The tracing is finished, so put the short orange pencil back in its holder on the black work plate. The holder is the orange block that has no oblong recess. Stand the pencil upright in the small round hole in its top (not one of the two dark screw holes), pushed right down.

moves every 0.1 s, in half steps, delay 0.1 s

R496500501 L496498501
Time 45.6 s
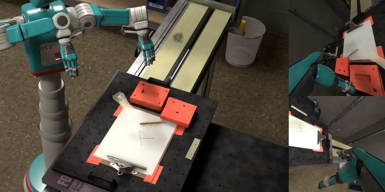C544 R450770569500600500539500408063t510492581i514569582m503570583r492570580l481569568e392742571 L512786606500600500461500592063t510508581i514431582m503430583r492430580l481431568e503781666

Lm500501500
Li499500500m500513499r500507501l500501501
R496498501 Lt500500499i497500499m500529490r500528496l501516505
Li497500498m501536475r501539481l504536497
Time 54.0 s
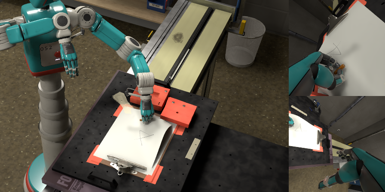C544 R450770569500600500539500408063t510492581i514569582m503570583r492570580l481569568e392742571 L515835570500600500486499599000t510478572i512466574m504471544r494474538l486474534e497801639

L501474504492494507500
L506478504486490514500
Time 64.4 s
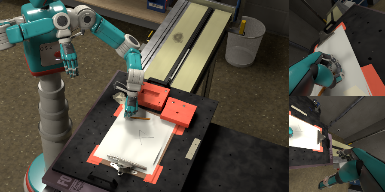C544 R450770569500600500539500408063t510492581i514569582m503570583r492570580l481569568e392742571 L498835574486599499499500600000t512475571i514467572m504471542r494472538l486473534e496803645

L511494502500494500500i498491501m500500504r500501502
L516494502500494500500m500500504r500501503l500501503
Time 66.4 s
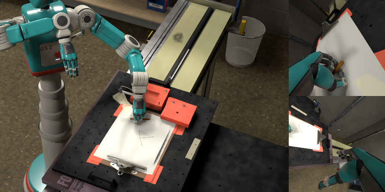C544 R450770569500600500539500408063t510492581i514569582m503570583r492570580l481569568e392742571 L507839574495600500492500600011t511484572i511455573m504471549r494474544l486475540e496803644

L496506501499500492500
L497506503
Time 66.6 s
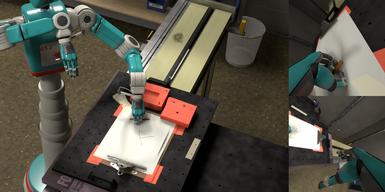C544 R450770569500600500539500408063t510492581i514569582m503570583r492570580l481569568e392742571 L506840574499600500491500600011t511484572i511455573m504471549r494474544l486475540e496804645

L496498501500500500500
hold
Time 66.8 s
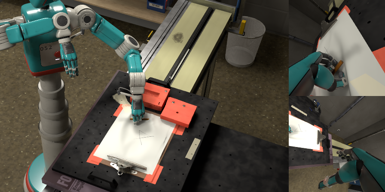C544 R450770569500600500539500408063t510492581i514569582m503570583r492570580l481569568e392742571 L506840575500600499491501600011t511484572i511454573m504471549r494474544l486475540e495804645

L498498501
hold
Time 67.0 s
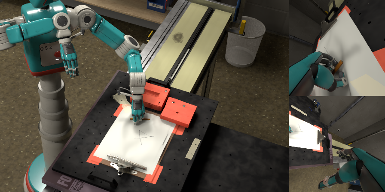C544 R450770569500600500539500408063t510492581i514569582m503570583r492570580l481569568e392742571 L506840574499600500491500600011t511484572i511455573m504471549r494474544l486475540e495804645

hold
Lt501499500
Lt501495500i500504500
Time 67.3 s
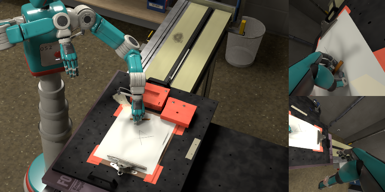C544 R450770569500600500539500408063t510492581i514569582m503570583r492570580l481569568e392742571 L506840574499600500491500600011t511484572i511455573m504471549r494474544l486475540e495804645

L499500503t501494500i501505500
hold
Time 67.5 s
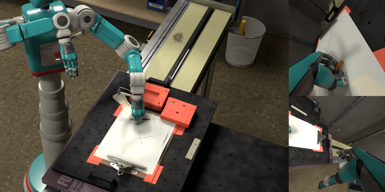C544 R450770569500600500539500408063t510492581i514569582m503570583r492570580l481569568e392742571 L506840574499600500491500600008t511481572i511456573m504471549r494474544l486475540e495804645

L497500503t500498500i501505500
L497500503502500499500i501505500
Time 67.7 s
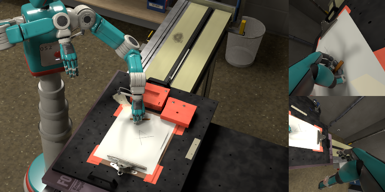C544 R450770569500600500539500408063t510492581i514569582m503570583r492570580l481569568e392742571 L507840574499600500491500600004t512478572i512458573m504471549r494474544l486475540e495804645

Lt500499500i500505500
Lt500498500i500505500
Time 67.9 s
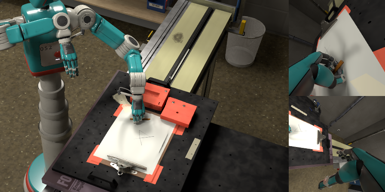C544 R450770569500600500539500408063t510492581i514569582m503570583r492570580l481569568e392742571 L507840574499600500491500600002t511478572i512460573m504471549r494474544l486475540e495804645

Lt500497500i500505500
Lt500496500i500501500
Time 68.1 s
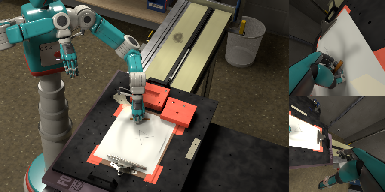C544 R450770569500600500539500408063t510492581i514569582m503570583r492570580l481569568e392742571 L506840574499600500491500600001t511477572i512462573m504471549r494474544l486475540e495804645

Lt500496500
Lt500496500i500499500
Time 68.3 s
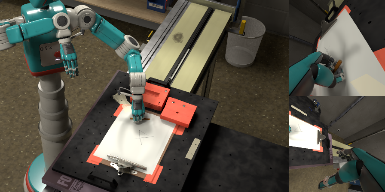C544 R450770569500600500539500408063t510492581i514569582m503570583r492570580l481569568e392742571 L506840574499600500491500600000t511475572i512462573m504471549r494474544l486475540e496804645

Lt500496500
Lt500500499i500501499
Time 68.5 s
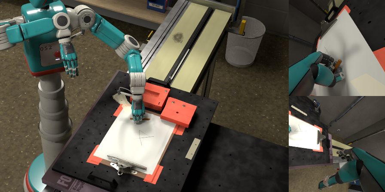C544 R450770569500600500539500408063t510492581i514569582m503570583r492570580l481569568e392742571 L506840575499600500491500600000t511473573i512462573m504471549r494474544l486475540e496804645

Lt501497498i501505498m500500499r500499499l500500499
Lt501494496i502508496m500500498r500500498l501500498
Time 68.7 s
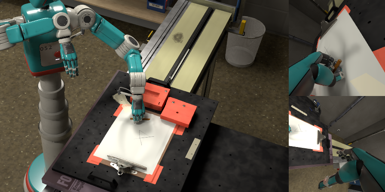C544 R450770569500600500539500408063t510492581i514569582m503570583r492570580l481569568e392742571 L507840575499600500491500600000t511473572i512461573m504471549r494474544l486475540e496804645

L496498501t501493496i502509496m500500498
Lm500500498r500500498
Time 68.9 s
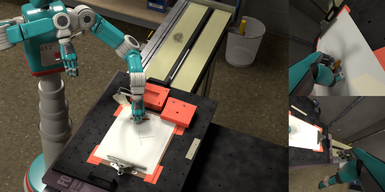C544 R450770569500600500539500408063t510492581i514569582m503570583r492570580l481569568e392742571 L507840575499600500491499600000t512472571i514465572m504471547r494474543l486475538e495804645

Lm500500498r500500498l500500498
Lt501494496
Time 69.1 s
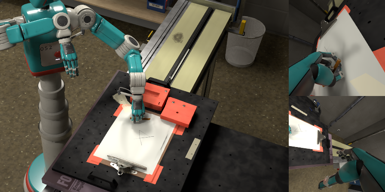C544 R450770569500600500539500408063t510492581i514569582m503570583r492570580l481569568e392742571 L506840575499600500491500600000t512472571i516466572m504471546r494474542l486475538e495804645

Li497504498m500500498r500500498
Lm500500498l500500498
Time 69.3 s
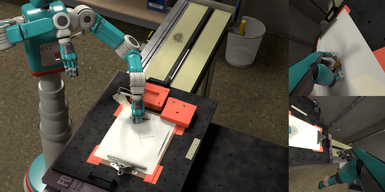C544 R450770569500600500539500408063t510492581i514569582m503570583r492570580l481569568e392742571 L506840575499600500491499600000t511471571i516466572m504471544r494474541l486475536e495804645

Li498505497r500500498
Lt502494497i500506497m500500498
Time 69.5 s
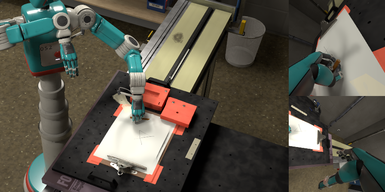C544 R450770569500600500539500408063t510492581i514569582m503570583r492570580l481569568e392742571 L506840574499600500491500600000t511471571i514466572m504471543r494474539l486474535e495804645

Lm500499499l500499499
Lr499499499
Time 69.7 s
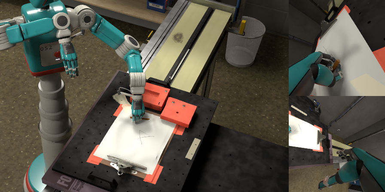C544 R450770569500600500539500408063t510492581i514569582m503570583r492570580l481569568e392742571 L506840574499600500491500600000t510471571i513466572m504471542r494474538l486474535e495804645

Lt502493496
Ll500499500
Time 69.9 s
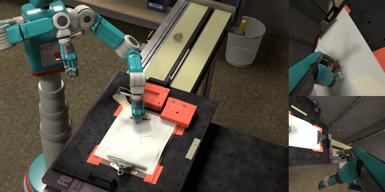C544 R450770569500600500539500408063t510492581i514569582m503570583r492570580l481569568e392742571 L506840574499600500491500600000t510471571i512466572m504470542r493473538l486474534e495804645

Lt502494497
Lt502499499i500500499m500501502r500500501l500500501
Lt501507501i499493500m500502504r500500503l500501504
Lt501511502i499490501m500501506r500501505l500501503
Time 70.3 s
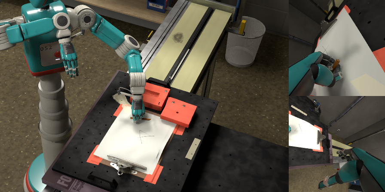C544 R450770569500600500539500408063t510492581i514569582m503570583r492570580l481569568e392742571 L506840574499600500491500600000t510471571i512466572m504470542r493473538l486473534e495804645

Lm500500505
Lt500506500m500499504r500500503l500500501
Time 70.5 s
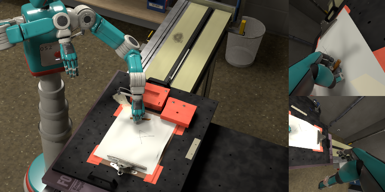C544 R450770569500600500539500408063t510492581i514569582m503570583r492570580l481569568e392742571 L506840574499600500491500600000t511476572i512460573m504472545r493473541l486474537e495804645

Lt500504500
Lt500503500i499498500m500500501l500500501
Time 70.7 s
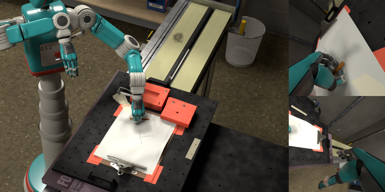C544 R450770569500600500539500408063t510492581i514569582m503570583r492570580l481569568e392742571 L506840574499600500491500600006t511480572i512457573m504471548r493474543l485474537e495804645

hold
Lt500502500
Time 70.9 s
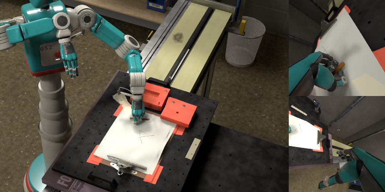C544 R450770569500600500539500408063t510492581i514569582m503570583r492570580l481569568e392742571 L506840575499600500491500600008t511482572i511457573m504471549r493473543l485474538e495804645

Ll501500501
hold
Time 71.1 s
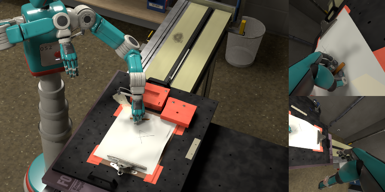C544 R450770569500600500539500408063t510492581i514569582m503570583r492570580l481569568e392742571 L506840574499600500491500600009t511483572i511456573m504471549r493473544l485474538e495804645

L497496503
Lt501500500
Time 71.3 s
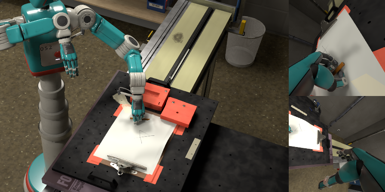C544 R450770569500600500539500408063t510492581i514569582m503570583r492570580l481569568e392742571 L506840574499600500491500600010t511484572i511456573m504471549r493473544l486474539e495804645

L498496501
L498494501t500499500i500501500
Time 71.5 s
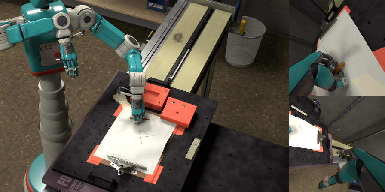C544 R450770569500600500539500408063t510492581i514569582m503570583r492570580l481569568e392742571 L506839575499600500491500600011t511484572i511455573m504471549r493473544l486474539e496804645

hold
hold
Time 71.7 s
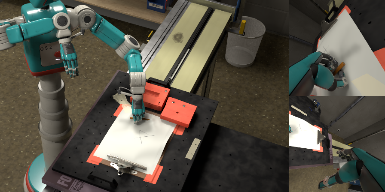C544 R450770569500600500539500408063t510492581i514569582m503570583r492570580l481569568e392742571 L507839574499600500491500600010t511484572i511455573m504471549r493473544l486474539e496804645

Lt500499500
L496498501
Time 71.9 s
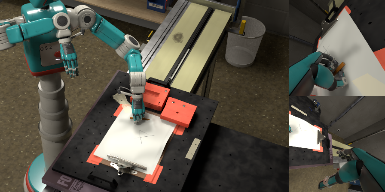C544 R450770569500600500539500408063t510492581i514569582m503570583r492570580l481569568e392742571 L507839574499600500491500600009t511482572i511456573m504471549r493473544l486474539e496803645

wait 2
L495494504498510501500t500497500i500504500
L494492507498520501500t500496500i501505500
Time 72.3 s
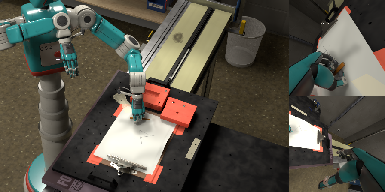C544 R450770569500600500539500408063t510492581i514569582m503570583r492570580l481569568e392742571 L506839574499600500492500600009t511482572i511456573m504471549r493473544l486474539e496804645

Lt500496500i501505500
L497496503500506500500t500497500i501505500
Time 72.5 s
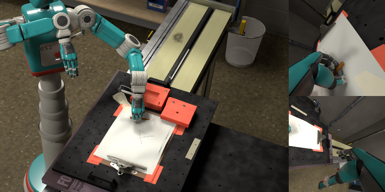C544 R450770569500600500539500408063t510492581i514569582m503570583r492570580l481569568e392742571 L506838575499600500500500600004t511480572i512460573m504471549r493473544l486474539e496803645

Lt500498500i500505500
L496498501t500498500i500505500
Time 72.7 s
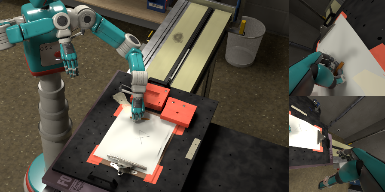C544 R450770569500600500539500408063t510492581i514569582m503570583r492570580l481569568e392742571 L506838575499600500501500600001t511478572i512462573m504471549r493473544l486474539e496803645

Lt500501500i500502499
Lt500496498i501505497m500500499r500500499l500500499
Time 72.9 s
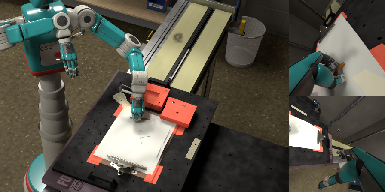C544 R450770569500600500539500408063t510492581i514569582m503570583r492570580l481569568e392742571 L506838575499600500501500600001t511478572i512464574m504471549r493473544l486474539e496802645

Lt501493496i502508495m500500498r500500498l500500498
hold
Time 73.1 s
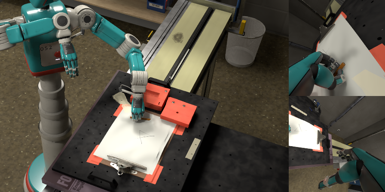C544 R450770569500600500539500408063t510492581i514569582m503570583r492570580l481569568e392742571 L506838575499600500501500600000t511478572i512465573m504471549r493473543l486474539e496803645

Lt501493497m500500498r500500498
Lm500500498r500500498l501500498
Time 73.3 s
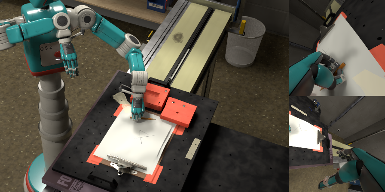C544 R450770569500600500539500408063t510492581i514569582m503570583r492570580l481569568e392742571 L506838575499600500501500600000t511478572i512465573m504471547r493473542l486474537e496803645

Lm500500498
Lm500500498r500500498
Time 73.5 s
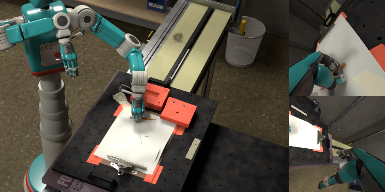C544 R450770569500600500539500408063t510492581i514569582m503570583r492570580l481569568e392742571 L506838575499600500501500600000t511478572i512465573m504471546r493473541l486474536e496803645

hold
Lm500500498r500500498l500500499
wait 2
L496492501m500500498r500499499l500499499
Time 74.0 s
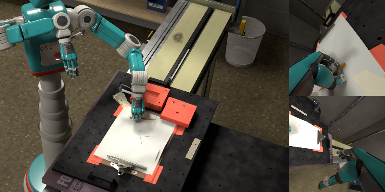C544 R450770569500600500539500408063t510492581i514569582m503570583r492570580l481569568e392742571 L506838575499600500501500600000t511478572i512465573m504471543r494474539l486474535e496803645

L497486503
L499482503
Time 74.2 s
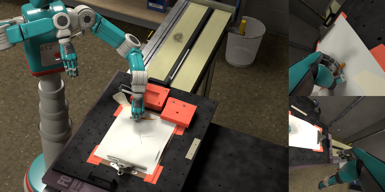C544 R450770569500600500539500408063t510492581i514569582m503570583r492570580l481569568e392742571 L506838575499600500501500600000t511478572i512465573m504471543r494473538l486474534e497802645

L498480501
L496476501
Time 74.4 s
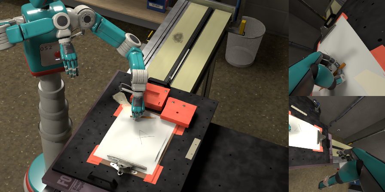C544 R450770569500600500539500408063t510492581i514569582m503570583r492570580l481569568e392742571 L506836575499600500501500600000t511478572i512465573m504471542r494473538l486473534e497802645

L496476501
L496478501
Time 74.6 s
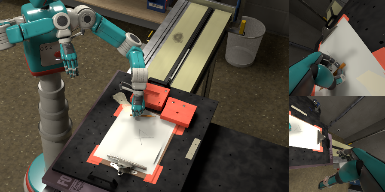C544 R450770569500600500539500408063t510492581i514569582m503570583r492570580l481569568e392742571 L506834575499600500501500600000t511478572i512465573m504471542r494473538l486473534e498801645

L497482503
hold
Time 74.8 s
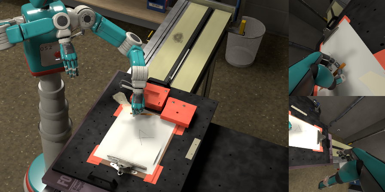C544 R450770569500600500539500408063t510492581i514569582m503570583r492570580l481569568e392742571 L506831575499600500501500600000t511478572i512465573m504471542r494473538l486473534e498800645

hold
hold
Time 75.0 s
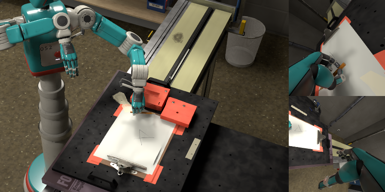C544 R450770569500600500539500408063t510492581i514569582m503570583r492570580l481569568e392742571 L506830575499600500501500600000t511478572i512465573m504471542r494473538l486473534e498800645

L501492502494494507500
L505486502490490513500
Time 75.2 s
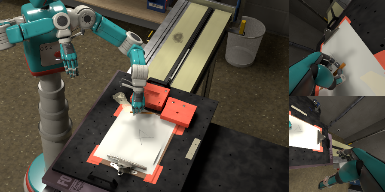C544 R450770569500600500539500408063t510492581i514569582m503570583r492570580l481569568e392742571 L506830575499600500501500600000t511478572i512465573m504471542r494473538l486473534e498800645

L513482506486484518500
L517480506483482522500
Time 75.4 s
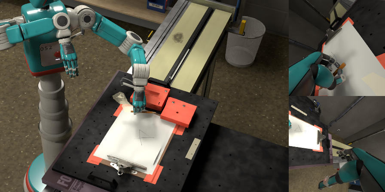C544 R450770569500600500539500408063t510492581i514569582m503570583r492570580l481569568e392742571 L507829575494600496497504600000t511478572i512465573m504471542r494473538l486473534e498800646

L520478507481480522500
L522476506479480523500
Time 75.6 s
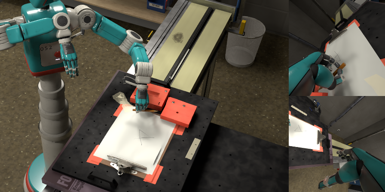C544 R450770569500600500539500408063t510492581i514569582m503570583r492570580l481569568e392742571 L509827575487599489490509599000t511478572i512465573m504471542r494473538l486473534e498800648

L522476506479480523500
L524478508481480522500
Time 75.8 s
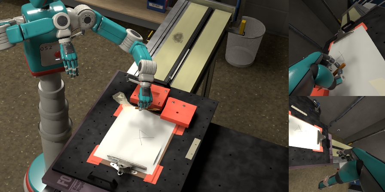C544 R450770569500600500539500408063t510492581i514569582m503570583r492570580l481569568e392742571 L511825576479596481482516597000t511478572i512465573m504471542r494473538l486473534e498800650

L524478508481480522500
L526480507482480524500
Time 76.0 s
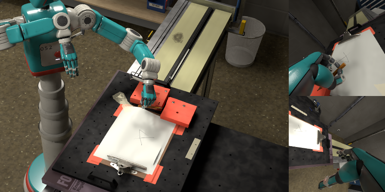C544 R450770569500600500539500408063t510492581i514569582m503570583r492570580l481569568e392742571 L514822576473592472473521594000t511478572i512465573m504471542r494473538l486473534e498800652

L527480509481480522500
L529480508481480522500
